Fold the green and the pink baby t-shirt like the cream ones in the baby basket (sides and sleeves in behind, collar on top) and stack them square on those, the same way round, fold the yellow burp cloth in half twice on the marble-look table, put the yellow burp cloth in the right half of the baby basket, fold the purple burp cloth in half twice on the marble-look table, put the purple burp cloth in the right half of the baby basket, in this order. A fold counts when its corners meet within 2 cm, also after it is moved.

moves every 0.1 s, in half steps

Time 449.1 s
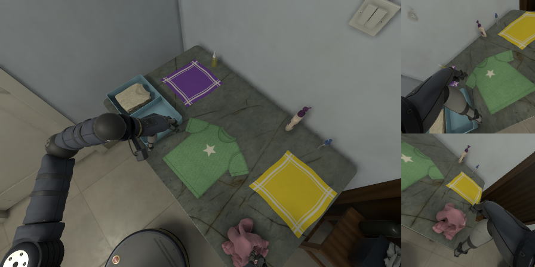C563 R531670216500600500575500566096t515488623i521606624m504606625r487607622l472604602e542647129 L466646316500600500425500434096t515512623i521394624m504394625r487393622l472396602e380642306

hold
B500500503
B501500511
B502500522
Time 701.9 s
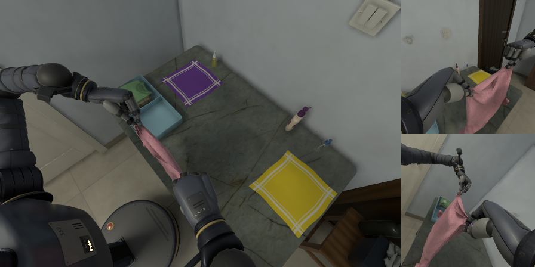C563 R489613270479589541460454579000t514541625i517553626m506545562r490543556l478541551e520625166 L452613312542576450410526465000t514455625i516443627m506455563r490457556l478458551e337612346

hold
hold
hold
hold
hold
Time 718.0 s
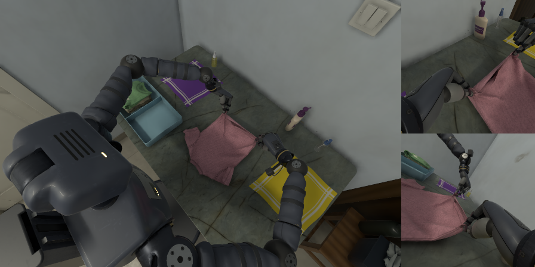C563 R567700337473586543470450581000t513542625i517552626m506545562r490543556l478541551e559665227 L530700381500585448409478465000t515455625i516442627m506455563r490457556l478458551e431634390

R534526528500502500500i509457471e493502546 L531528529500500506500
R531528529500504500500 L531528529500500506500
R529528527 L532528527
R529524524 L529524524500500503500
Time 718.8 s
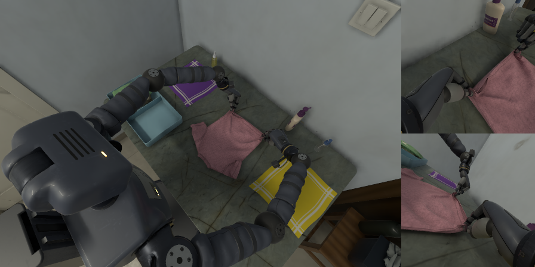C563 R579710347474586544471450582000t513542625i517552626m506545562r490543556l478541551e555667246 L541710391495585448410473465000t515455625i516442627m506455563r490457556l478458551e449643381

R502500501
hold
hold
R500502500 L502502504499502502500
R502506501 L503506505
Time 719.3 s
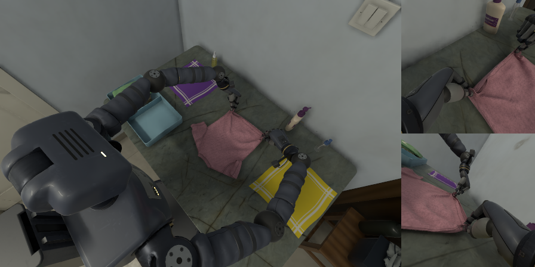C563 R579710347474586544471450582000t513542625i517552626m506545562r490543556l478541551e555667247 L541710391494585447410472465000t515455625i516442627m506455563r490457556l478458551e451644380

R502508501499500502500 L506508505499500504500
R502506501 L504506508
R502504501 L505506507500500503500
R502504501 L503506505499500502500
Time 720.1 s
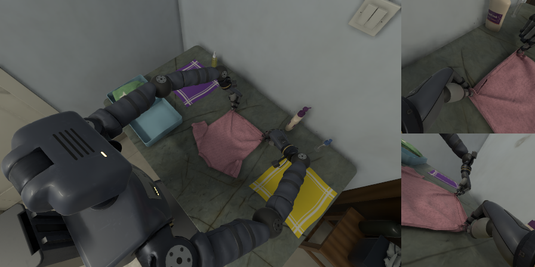C563 R580712348474586543472450582000t513542625i517552626m506545562r490543556l478541551e554667249 L543712393492584446411469466000t515455625i516442627m506455563r490457556l478458551e457646376

hold
Lt507456474i510545473
Lt504470484i507536481m500500502r500501502l500501501
Lt501497497i502511495m500503505r500501504l501502505
Lt500516500i499490499m500501509r500503507l501503506
Lt501519499i499488499r500502507l501502506
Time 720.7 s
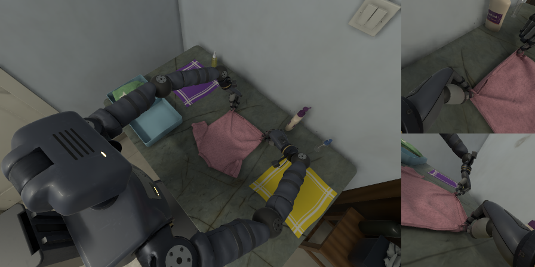C563 R580712348474586543472450582000t513542625i517552626m506545562r490543556l478541551e554667249 L543712393492584446411469466000t515459625i516443626m506457568r490459560l478460555e457646376

Lt501520499i499486499m500499505r500501505
Lt500509499i499494499r500500502
Lt500502500i500499500m500500502r500500502l500500502
Lt500498501
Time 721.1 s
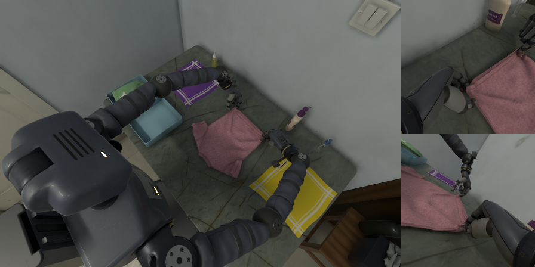C563 R580712348474586543472450582000t513542625i517552626m506545562r490543556l478541551e554667249 L543712393492584446411469466017t515476624i515431625m506456573r490460565l479461559e457646376

hold
Lt500499500i500501500
hold
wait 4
L498494509
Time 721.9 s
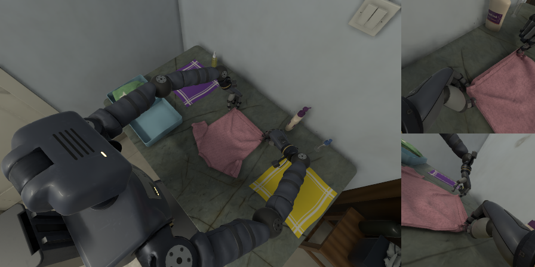C563 R580712348474586543472450582000t513542625i517552626m506545562r490543556l478541551e554667249 L543712393491584446411469466015t515474624i515432625m506456574r490460566l478461560e457646376

L496488517
L496478520500502500500
L497470519503504500500
L495458506510508495500
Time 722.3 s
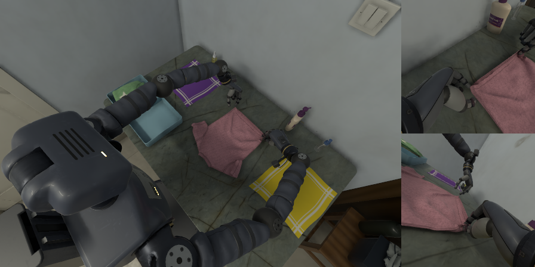C563 R580712348474586543472450582000t513542625i517552626m506545562r490543556l478541551e554667249 L542707397491585448410470467015t515474624i515432625m506456574r490460566l478461560e459645375

L492448491515514492500
L488444480516518490500e447452539
L488446474517518489500
L486458470519518490500
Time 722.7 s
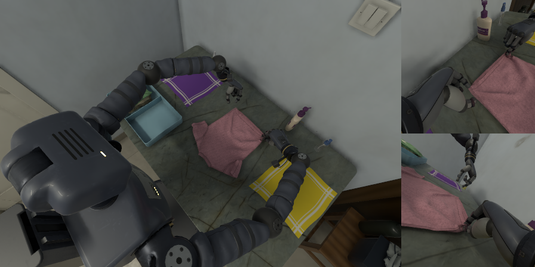C563 R580712348474586543472450582000t513542625i517552626m506545562r490543556l478541551e554667249 L540695393492592461405482476015t515474624i515432625m506456574r490460566l478461560e447635383

L486472467516518490500
L489486467511516491500
L489496467506514492500
L490500465505514491500
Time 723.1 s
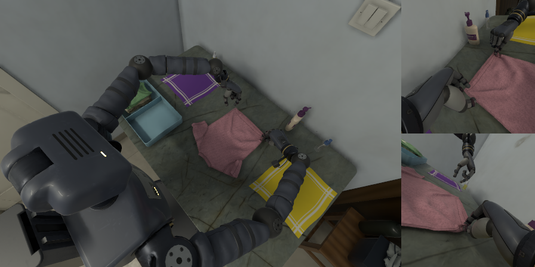C563 R580712348474586543472450582000t513542625i517552626m506545562r490543556l478541551e554667249 L537693386494595470401490487015t515474624i515432625m506456574r490460566l478461560e439631387

L491500464505514491500
L491500458504514493500
L492500457504516493500e485494506
L493500455505514491500
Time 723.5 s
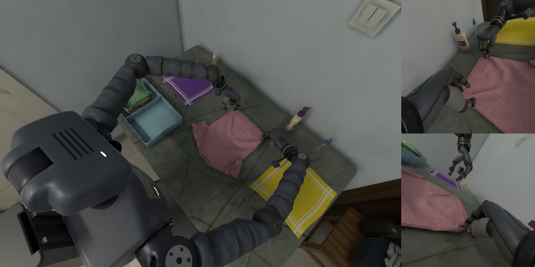C563 R580712348474586543472450582000t513542625i517552626m506545562r490543556l478541551e554667249 L536693377497597474400497498015t515474624i515432625m506456574r490460566l478461560e435631388

L494498451505514491500
L494500448505514491500
L495500446503514490500
L497500445505514491500
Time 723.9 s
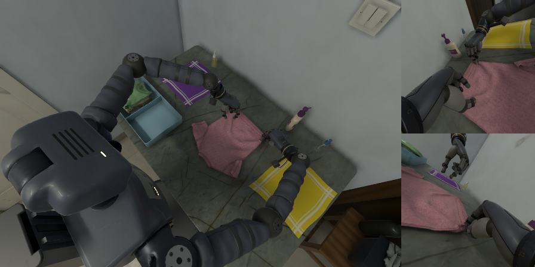C563 R580712348474586543472450582000t513542625i517552626m506545562r490543556l478541551e554667249 L535693366502598478400504508015t515474624i515432625m506456574r490460566l478461560e433630389

L496500442505514491500
L498500438505514491500e507494498
L499500436505514491500e507490498
L499500433505514491500e511490496
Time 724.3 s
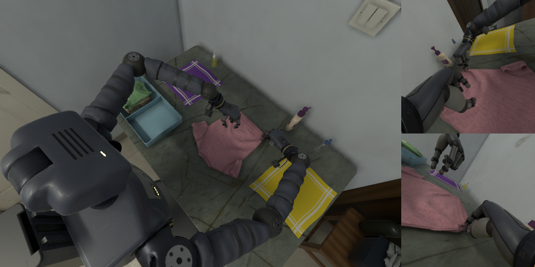C563 R580712348474586543472450582000t513542625i517552626m506545562r490543556l478541551e554666249 L535693352507598482402510519015t515474624i515432625m506456574r490460566l478461560e434629389

L498502431504514493500e518492494
L501502428504514493500e522492492
L501500425505514491500e526494491
L499502423505514491500e527494489
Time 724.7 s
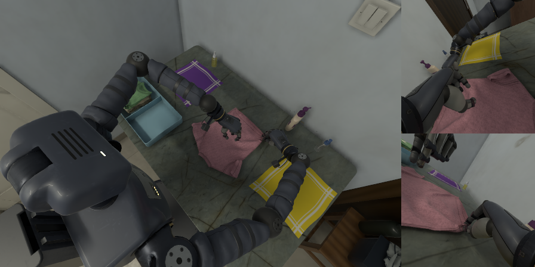C563 R580712348474586543472450582000t513542625i517552626m506545562r490543556l478541551e554666249 L535694336511598484406515530015t515474624i515432625m506456574r490460566l478461560e438627387

L500502422505514491500
L501504428504514493500
L502502436504512493500
L502502452502508494500
